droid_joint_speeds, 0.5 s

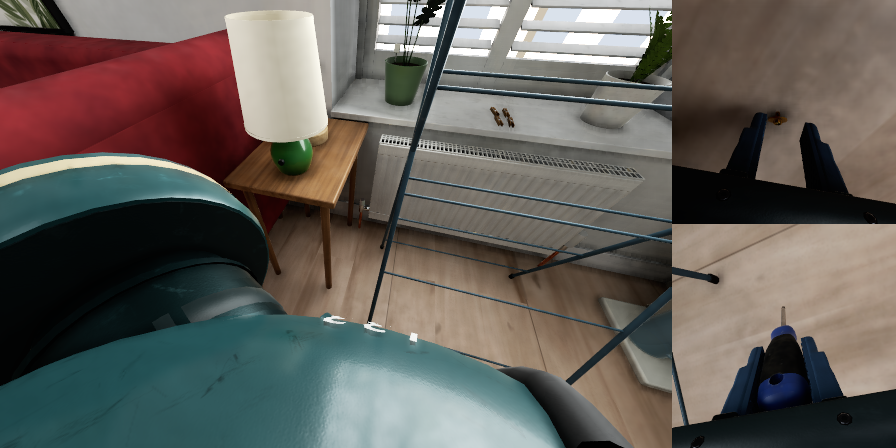R joints 54 38 -126 89 -158 62 -11, 342 -307 206, 30 -36 -88, -92 -36 -16, 32. L joints -3 41 -102 46 -70 -11 37, -35 403 43, -3 -5 -100, 75 -67 1, 32. Torso joints 16. Base. Head 42 48. Camera 88 53 942, 50 45 -74, 67 -74 0

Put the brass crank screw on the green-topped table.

[0.00, 0.00, 0.00, 0.00, 0.00, 0.00, 0.00, 1.00, -0.05, -0.11, 0.04, -0.19, -0.39, 0.01, 0.41, 0.71, 0.000, 0.000, 0.000, 0.000, 0.00, 0.00]
